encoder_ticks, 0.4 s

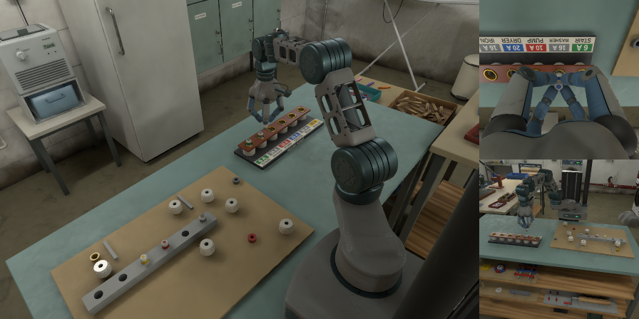R joints 50 -30 36 72 -1 72 -64, 605 -285 145, 0 1 -100, 72 70 0, 15, tips 0 -18 155, 17 0 154, 0 16 154, -17 0 155. Torso joints 579. Base. Camera -34 474 771, 56 -54 -64, -72 -69 -4
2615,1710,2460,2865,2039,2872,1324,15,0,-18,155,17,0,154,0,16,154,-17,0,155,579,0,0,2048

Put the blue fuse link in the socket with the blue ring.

2562,1889,2658,2529,2049,3005,1189,0,0,-12,152,7,0,149,0,6,149,-6,0,149,579,0,0,2048
